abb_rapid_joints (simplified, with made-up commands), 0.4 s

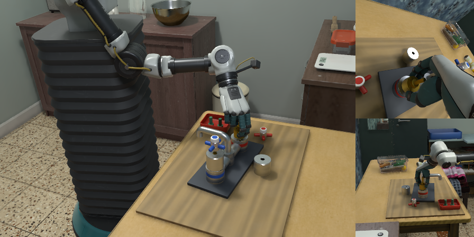R joints 22 -3 71 -37 -80 70, 520 -302 89, -1 1 -100, 39 -92 -1, 30, tips 15 24 125, 24 69 126, 6 68 125, -10 41 57, -21 40 51. Torso joints 410. Base. Camera 512 -1253 682, -16 85 -50, 99 15 -7
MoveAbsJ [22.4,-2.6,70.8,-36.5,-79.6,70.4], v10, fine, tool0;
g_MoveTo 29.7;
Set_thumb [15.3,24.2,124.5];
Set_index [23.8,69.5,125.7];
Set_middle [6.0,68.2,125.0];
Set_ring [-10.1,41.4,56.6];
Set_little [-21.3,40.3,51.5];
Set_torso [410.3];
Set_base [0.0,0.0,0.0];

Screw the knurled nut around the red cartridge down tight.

MoveAbsJ [40.8,-3.2,41.0,-34.8,-98.7,116.9], v300, fine, tool0;
g_MoveTo 14.6;
Set_thumb [16.3,39.2,121.5];
Set_index [23.2,61.2,123.9];
Set_middle [5.9,61.8,123.1];
Set_ring [-10.2,42.5,56.0];
Set_little [-21.3,41.2,50.5];
Set_base [-0.1,-0.2,0.0];
